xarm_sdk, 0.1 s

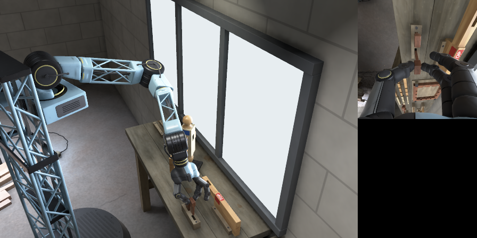R 301 -625 147, 2 -26 -97, 92 -38 12, 12, tips 0 -18 176, 30 38 178, 0 18 175, -30 58 178. Camera -469 -1340 1221, 60 60 -54, 70 -72 -2
arm.set_servo_cartesian([300.9, -625.2, 147.1, 173.0, 13.4, 66.1])
arm.set_gripper_position(69)
arm.move_thumb(0.0, -18.1, 176.2)
arm.move_index(30.3, 38.2, 177.8)
arm.move_middle(0.0, 17.6, 174.5)
arm.move_ring(-30.3, 58.1, 178.4)

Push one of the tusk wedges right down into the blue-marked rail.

arm.set_servo_cartesian([295.6, -592.6, 195.2, 173.1, 13.1, 63.8])
arm.set_gripper_position(1)
arm.move_thumb(0.0, -1.1, 169.1)
arm.move_index(30.3, 38.6, 177.8)
arm.move_middle(0.0, -0.4, 167.0)
arm.move_ring(-30.3, 58.8, 177.6)
